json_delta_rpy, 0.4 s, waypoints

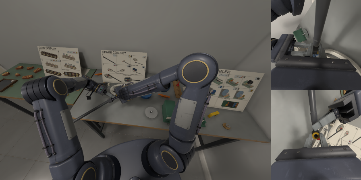R 480 14 108, 58 28 -76, 69 34 64, 25. L 481 52 93, -38 -74 -56, 57 28 -77, 17. Base. Camera 49 -17 650, 64 -15 -76, -23 -97 0

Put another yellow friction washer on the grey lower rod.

{"right": {"position": {"x": 7.6, "y": 3.1, "z": -9.8}, "rotation": {"roll": 0.0, "pitch": 0.0, "yaw": -0.2}, "grip": 0.00}, "left": {"position": {"x": -0.1, "y": 0.0, "z": 0.4}, "rotation": {"roll": 0.2, "pitch": 0.2, "yaw": -0.1}, "grip": 0.00}, "base": {"forward": 0.1, "left": -0.1, "turn_left": 0.0}}
